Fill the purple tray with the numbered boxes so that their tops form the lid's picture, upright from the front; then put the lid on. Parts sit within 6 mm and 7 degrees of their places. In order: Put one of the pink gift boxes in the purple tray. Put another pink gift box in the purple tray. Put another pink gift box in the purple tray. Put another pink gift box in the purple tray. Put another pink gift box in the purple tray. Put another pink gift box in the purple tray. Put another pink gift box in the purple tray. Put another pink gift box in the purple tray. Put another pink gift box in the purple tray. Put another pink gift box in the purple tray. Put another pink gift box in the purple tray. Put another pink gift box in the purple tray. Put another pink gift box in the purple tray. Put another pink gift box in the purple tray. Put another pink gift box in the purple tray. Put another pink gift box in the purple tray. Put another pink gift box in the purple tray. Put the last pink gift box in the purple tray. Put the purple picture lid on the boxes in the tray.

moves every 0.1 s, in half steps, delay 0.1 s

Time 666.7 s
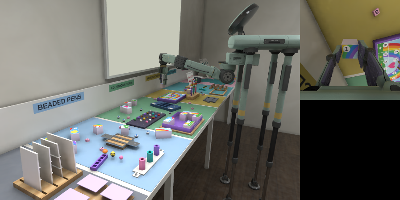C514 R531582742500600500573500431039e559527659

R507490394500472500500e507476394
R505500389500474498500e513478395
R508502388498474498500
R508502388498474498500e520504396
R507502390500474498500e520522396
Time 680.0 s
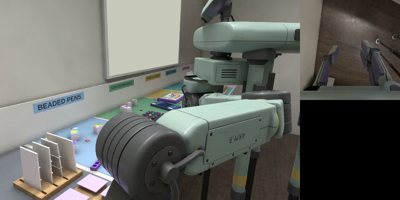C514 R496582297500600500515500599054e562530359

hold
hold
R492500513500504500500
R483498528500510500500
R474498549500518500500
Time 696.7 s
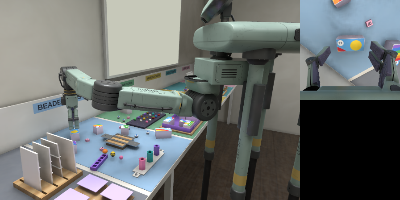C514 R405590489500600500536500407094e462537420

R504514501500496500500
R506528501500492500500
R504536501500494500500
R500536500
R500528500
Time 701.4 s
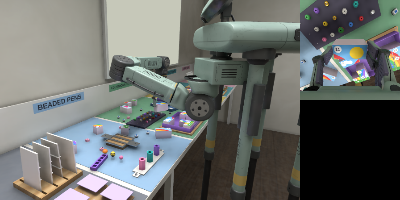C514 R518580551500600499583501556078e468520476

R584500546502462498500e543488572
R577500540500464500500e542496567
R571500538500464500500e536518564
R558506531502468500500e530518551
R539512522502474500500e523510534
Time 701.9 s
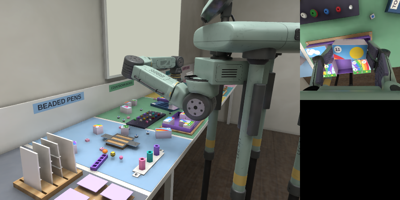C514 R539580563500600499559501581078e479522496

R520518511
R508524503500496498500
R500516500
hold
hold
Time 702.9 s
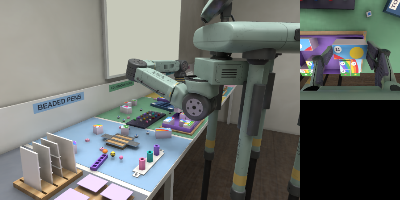C514 R545587566500600500549500587078e482525501

R502516498
R505514497
R504518499
R500524500
R500532502
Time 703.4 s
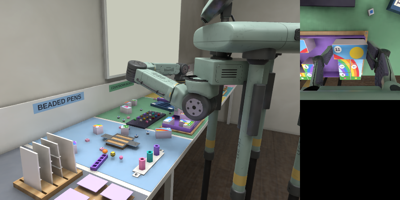C514 R546592566500600500549500587078e482527502

R500534502
R502526502
R500514500
R500504500
hold
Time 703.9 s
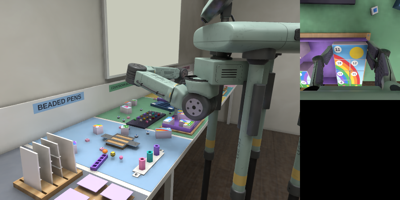C514 R546598566500600500549500587078e481530503

R500500500
hold
R500500500500500500506
hold
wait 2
R500498500
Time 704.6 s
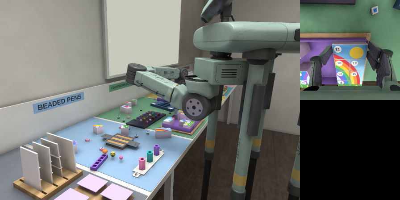C514 R546598566500600500549500587084e481530503

R498486500
R494472499500498500500
R480460489500490500500
R459456477500480500500
R433466465500474500500
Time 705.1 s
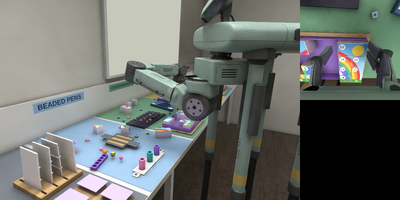C514 R543591564500600500544500590084e480527501

R416484456500472500470
R408494453500470500500
R407500451498472500500e457502416
R407502451498474500500e462506417
R406500453498472502500e469500416
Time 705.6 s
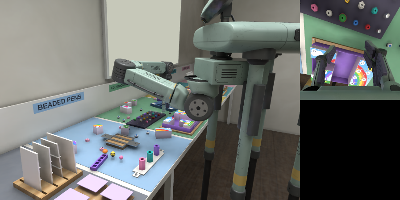C514 R519588552501600500519499598066e469524480

R408500453500472502500e475500417
R408500453500474500500
R407500451498474500500
R407500451498472500500
R408500453500474502500
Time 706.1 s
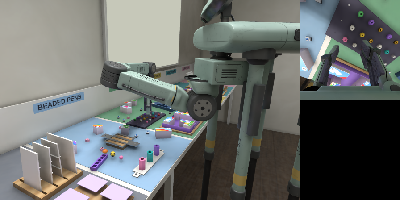C514 R494588539501600500493500600054e462524456

R406500453500474502500
R406500453498472500500
R407502451498472500500
R407502451500472502500e503508442
R406500453500474502500
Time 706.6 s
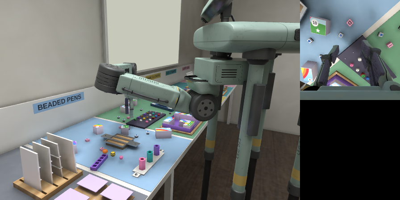C514 R469588525501600500468500595054e462525437

R408500453500474500500
R406500453500474500500
R408500451500472502500
R410500453500472502500
R419502459500472502500
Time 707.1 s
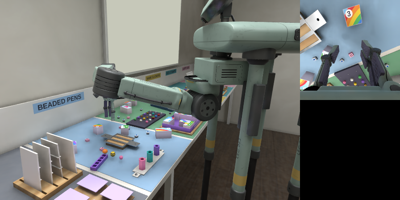C514 R443588512501600500445500583054e463527425

R436504468500476502500
R459504479500482502500
R478502488500490500500
R489502494500494500500
hold
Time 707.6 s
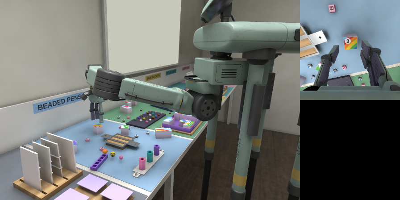C514 R430589505501600500431500573054e464527421

hold
hold
R500512502500496500500
R498526502500490500500
R498536502
R498536502
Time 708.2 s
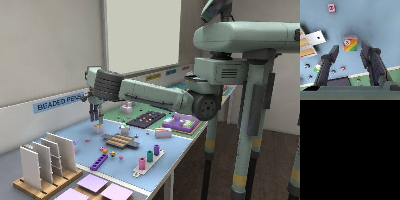C514 R430592505500600500428500570054e464528421

R500528500
R500518498e496516499
R500508500
hold
hold
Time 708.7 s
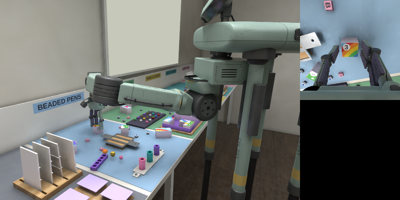C514 R430598505500600500428500569054e463532421

R500500500500500500481
hold
hold
hold
hold
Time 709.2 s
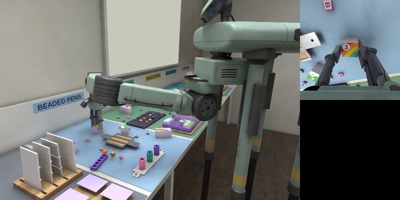C514 R430598506500600500428500569039e463532421

hold
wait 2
R500484500
R502466500
R508444501498504500500
R520428503498510500500
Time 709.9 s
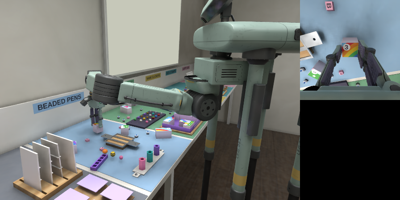C514 R430595506500600501428500569039e463531421

R543430509500520500500
R567444515500530500500
R588468520500534500500
R601488524500534500500
R604500522500534498500
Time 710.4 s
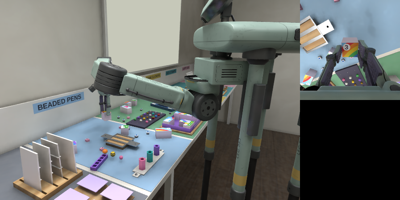C514 R444579509499600500444499583039e466522421

R608502523500536498500e496502514
R608502523500534498500e495502521
R608500523498534498500e493498529
R607500525498534498500
R607500525500534498500
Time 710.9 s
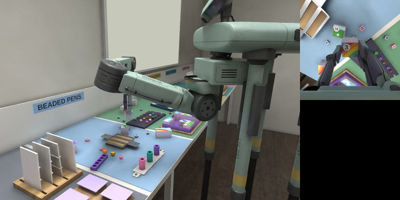C514 R473579515499600500473500596039e465521425

R605500525500534498500
R604500522500532498500
R608502523500534498500e493502570
R608500523500534500500e487528585
R605500525500534498500e492528592
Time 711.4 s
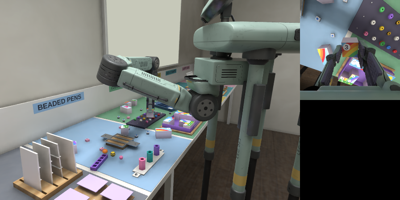C514 R503579522500600500506500600039e464518441

R603500524500532498500e506506592
R602500522500534498500e514494589
R596502521500536500500e520490588
R574506516500532498500e519498572
R553512510500524498500e514506553
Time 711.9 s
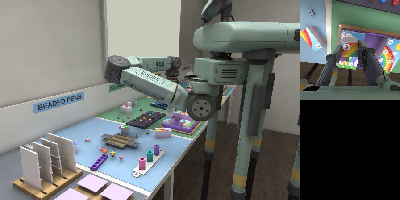C514 R531579528499600500538501593039e466520466

R529520507500514498500
R510522504
R500514500
hold
hold
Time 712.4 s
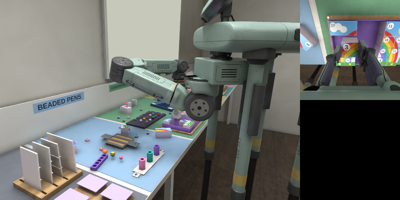C514 R538584530500600500549500587039e467522474

hold
R500506502
R500514502
R500518500
R500522500
R500528500
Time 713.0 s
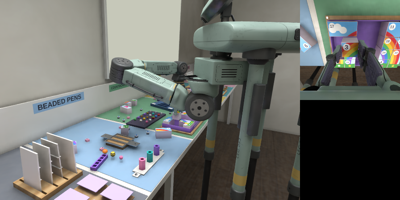C514 R538586530500600500548500587039e467523474

R500534500
R500536500
R500536500
R500526500
R500514500
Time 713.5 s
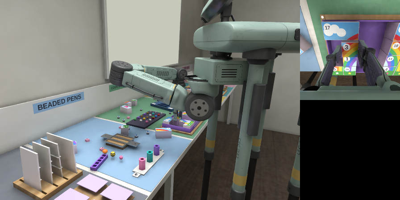C514 R538595530500600500548500588039e466526476

R500506500
hold
hold
R500500500500500500510
R500500500500500500505
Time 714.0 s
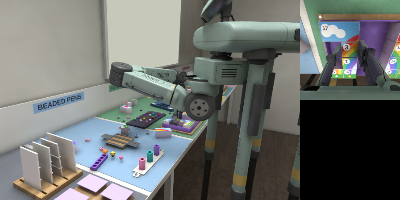C514 R538597530500600500548500587039e466527476

hold
hold
R500492500
R500478500
R489466494500502500500
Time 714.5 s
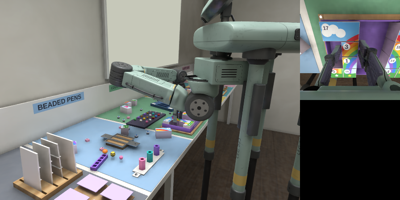C514 R538596530500600500548500587044e466527476

R470460483500508500500e488494458
R444468467500512500500e477506428
R422484453500514500500e471520400
R409496447500514500540e472528382
R404502444500514500540e481534378
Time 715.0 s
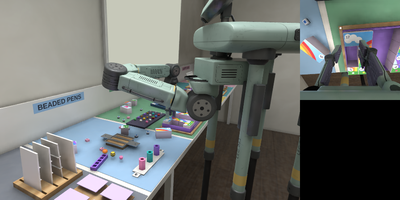C514 R525588522500600500556499583044e462527460

R404500444500514502540e489532377
R404500442498514502540
R405500445498514502540
R404502444500514502500
R407502447500512502500
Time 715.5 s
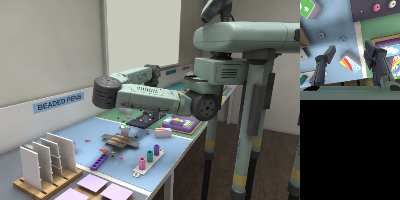C514 R498588506500600500567499574075e461536427

R403500446498512502500e524530415
R404500444498514500500e531510418
R405500445500514500500e538484425
R407500445500514502500e534492439
R405500447500514502500e528508450
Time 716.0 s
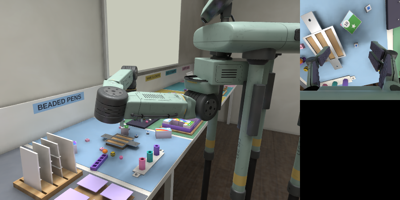C514 R472588491501600501576499565094e469540403

R405500447500514502500e522518463
R404500444498514502500e524494465
R405500447500514502500e525472470
R405500447500514502500
R407500447500512502500
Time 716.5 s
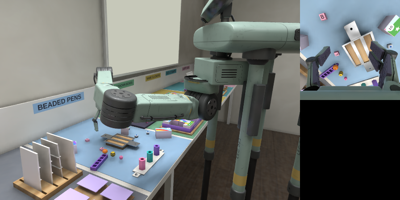C514 R446588476501600500584499555094e476539392

R404500444500514502500
R405500445500514502500
R405500447500514502500
R409502449498514502500
R424504458498514502500
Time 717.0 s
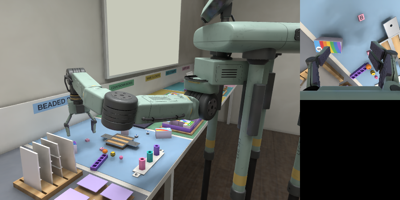C514 R421589460501600501590499544094e477540390

R440506468500512502500
R462506482500508502500
R481504491500504502500
R492502499
hold
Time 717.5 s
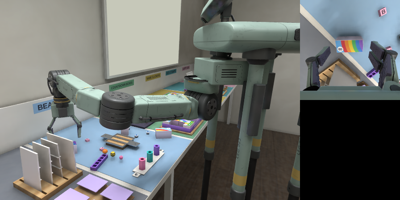C514 R409590453501600500593499536094e475541393

R500500502
hold
R500506500500498500500
R500520500500496500500
R500532500500496500500
R500538500
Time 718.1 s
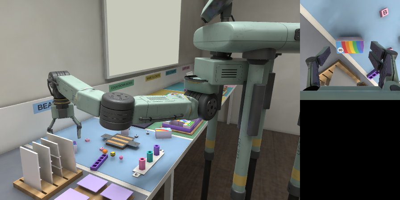C514 R409592453500600500593500538094e475542393

R500532500500498500500
R500522500
R500512500
hold
hold
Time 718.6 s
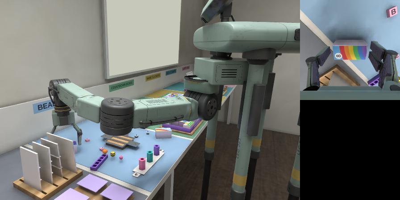C514 R409599453500600500592500539094e475545392

R500500500500500500482
hold
hold
hold
hold
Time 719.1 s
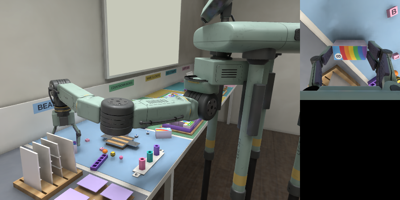C514 R409599453500600500592500539080e475545392

hold
hold
hold
R500486500
R502470500
R506446503500502500500
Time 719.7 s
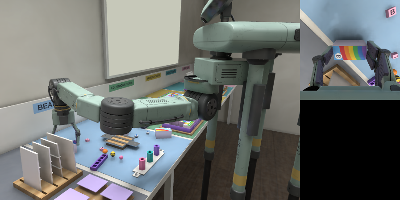C514 R409597453500600500592500539078e475545392

R515428510500504500500
R536426526500510500500e504472501
R559440540500516500500e511460496
R575468550500518500500e515452494
R584488556500518500500
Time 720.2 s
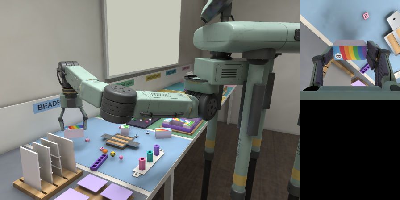C514 R418580460499600500595501531078e476536392

R590500559500516498500
R588502558500516498500
R590500561500516498500
R588500560500516498500
R588500560500516498500
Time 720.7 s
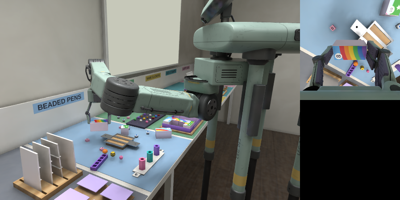C514 R443580476499600500599501515078e477531393

R588502560500516498500
R590500561500518498500
R588500558502518498500
R590500561502516500500
R588500560500516500500
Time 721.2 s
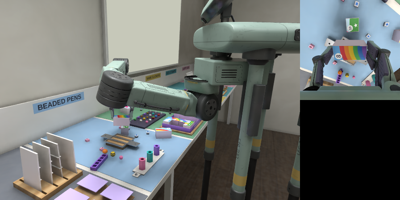C514 R467580493500600500600500499078e472527402

R586500558500516498500
R590500561500516498500e466508576
R590500561500516498500
R586502560500516498500
R588500558502516498500
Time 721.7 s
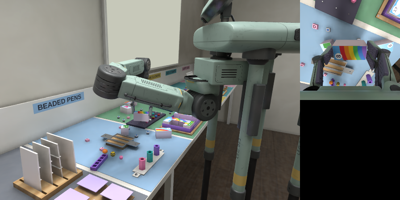C514 R491580509500600499599500484078e465525421

R590500559502518498500
R588500558500518498500
R588500560500516500500
R588498560500516500500
R588498558502516498500e513506611
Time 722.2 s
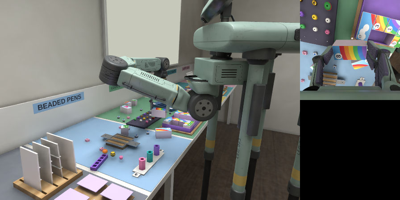C514 R515580526499600499595501469078e463519449

R588500558502516498500e517516612
R584502558500518498500
R573506550500518500500
R559512540502516500500
R533520521502510498500
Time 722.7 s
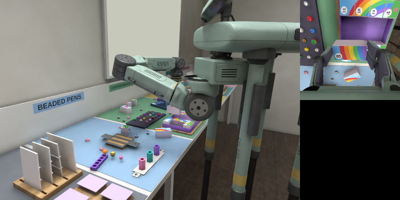C514 R537581541499600499589500454078e470519478

R511522508
R500514500
hold
hold
hold
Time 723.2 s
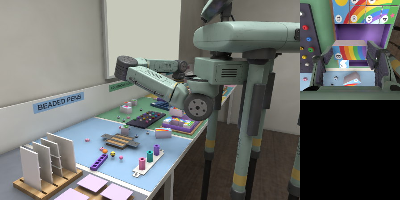C514 R540585542500600500587500451078e471521483

R500506502
R500514502
R498532500
R498548500
R498550500
R496540499
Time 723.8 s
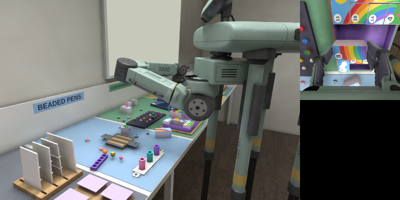C514 R540591543500600500587500451078e471524484

R496528499
R498514500
R500506500
hold
hold
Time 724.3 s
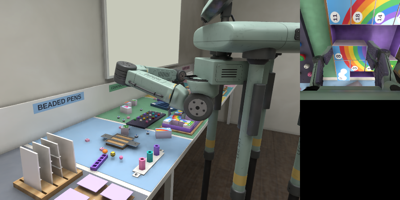C514 R539598543500600500587500451078e470527485

hold
R500500500500500500506
hold
hold
hold
R500492500
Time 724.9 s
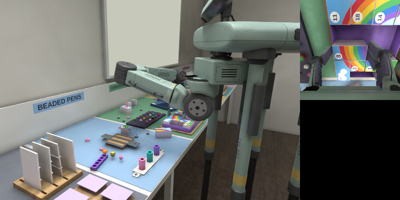C514 R539598543500600500587500451084e470527485

R498480498500498500500
R490466488500496500500
R476454472500490500500
R457458453500486500500
R441478438500484500500
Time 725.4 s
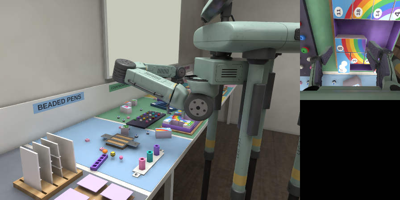C514 R537591540500600500589500455084e469523480

R428492432500482500470
R422498431498482500500e471514386
R419500437498484500500
R414502442498484502500
R411500448498484502500
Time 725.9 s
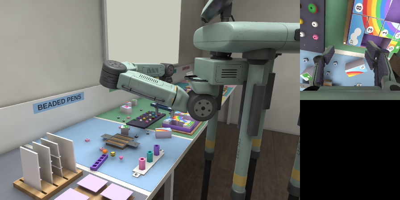C514 R517588522501600501595500470072e462524450

R410500451500484500500
R408500457500484500500
R403500462498484502500
R400500468498484502500
R401502474500484502500
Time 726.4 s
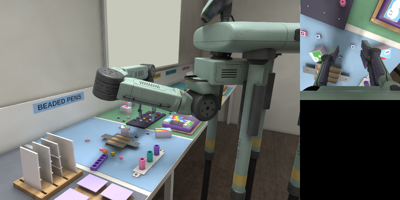C514 R492588509500600500599500485054e463528423

R406502479500482502500
R419504487500482500500e505512479
R434504492500486500500e502512488
R458504495500490502500e501506494
R478502499
